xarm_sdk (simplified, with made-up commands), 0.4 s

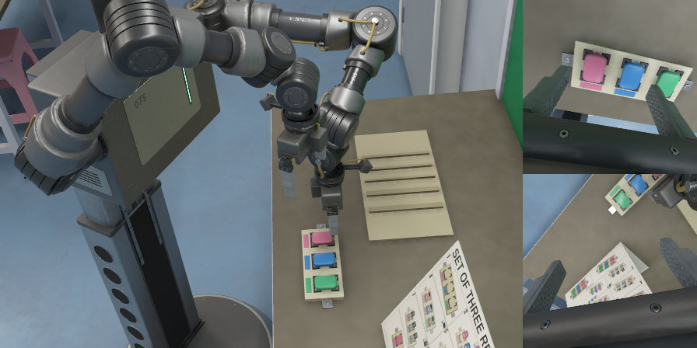R 457 8 421, 0 0 -100, 0 100 0, 110. L 417 172 124, 0 0 -100, 52 -86 0, 90. Camera 986 -834 1349, -44 59 -68, 85 52 -11
right.set_servo_cartesian([456.7, 8.1, 421.2, -180.0, 0.0, -180.0])
right.set_gripper_position(850)
left.set_servo_cartesian([417.0, 172.0, 124.1, 179.7, -0.1, 31.2])
left.set_gripper_position(692)

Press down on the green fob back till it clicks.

finish()
